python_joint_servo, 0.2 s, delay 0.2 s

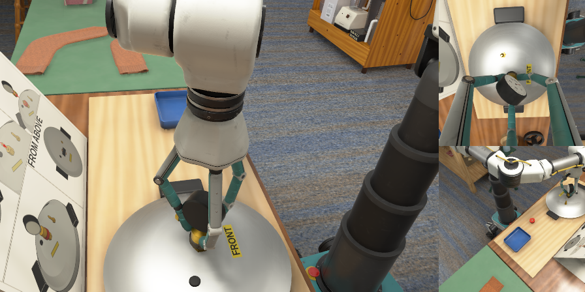R joints 77 6 -89 68 -102 85 101, 532 119 961, 1 0 -100, -79 62 -1, 23, tips 0 -19 198, 15 10 198, -15 8 198. Torso joints 492. Camera 659 434 1380, -32 -72 -62, -94 34 8
arm.servo_j([1.344, 0.103, -1.561, 1.195, -1.788, 1.475, 1.766])
arm.gripper.move(0.023)
arm.move_thumb(0.000, -0.019, 0.198)
arm.move_index(0.015, 0.010, 0.198)
arm.move_middle(-0.015, 0.008, 0.198)
torso.move(0.492)

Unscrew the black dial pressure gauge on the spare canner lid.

arm.servo_j([1.372, 0.107, -1.602, 1.200, -1.747, 1.447, 0.807])
arm.gripper.move(0.008)
arm.move_thumb(0.000, -0.002, 0.192)
arm.move_index(-0.008, -0.007, 0.188)
arm.move_middle(0.010, -0.003, 0.188)
